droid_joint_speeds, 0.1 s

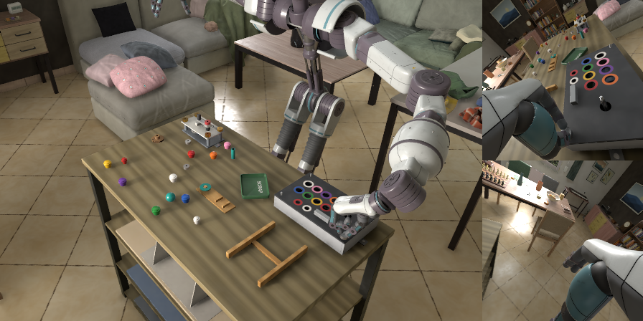R joints 115 98 -60 138 -97 99 -119, 419 -460 1312, -1 0 -100, 90 -44 -1, 119, tips 21 -14 152, 30 130 154, 6 130 155. L joints 85 76 -75 57 127 -81 -93, 613 729 982, 0 -1 -100, -39 92 -1, 0, tips 23 -47 150, 25 -71 152, 9 -55 86. Torso joints 515. Base. Camera 1389 1165 1862, -52 -61 -60, -76 65 0

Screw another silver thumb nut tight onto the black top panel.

[0.00, -0.01, 0.00, 0.00, 0.00, 0.00, 0.00, 0.00, 0.000, 0.000, 0.000, 0.000, 0.000, 0.000, 0.000, 0.000, 0.000, 0.00, -0.01, 0.00, -0.01, 0.00, 0.00, 0.00, 0.81, -0.005, 0.026, -0.003, -0.006, -0.029, 0.007, 0.000, 0.000, 0.000, 0.000, 0.000, 0.000, 0.00]
